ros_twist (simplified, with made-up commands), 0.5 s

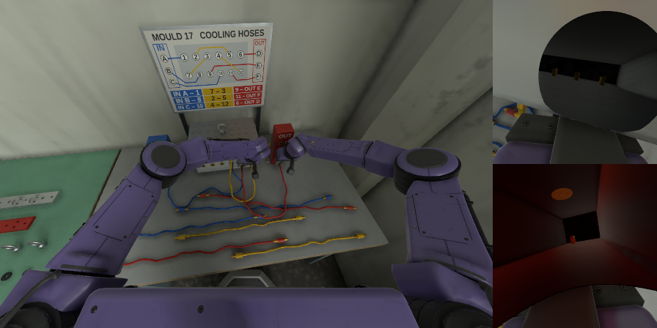R 638 -165 903, 36 21 -91, 14 -98 -17, 15. L 613 21 914, 35 32 -88, 14 -95 -29, 15. Base. Head 0 52. Camera 118 -2 1538, 62 0 -78, 0 -100 0

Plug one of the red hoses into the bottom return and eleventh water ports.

right_twist: {linear: {x: -0.024, y: -0.003, z: 0.000}, angular: {x: 0.00, y: 0.00, z: 0.00}}
right_gripper: {position: 0.000}
left_twist: {linear: {x: -0.025, y: -0.003, z: 0.000}, angular: {x: 0.00, y: 0.00, z: 0.00}}
left_gripper: {position: 0.000}
cmd_vel: {linear: {x: 0.001, y: 0.000}, angular: {z: 0.001}}
head: {pan: 0.00, tilt: 0.00}
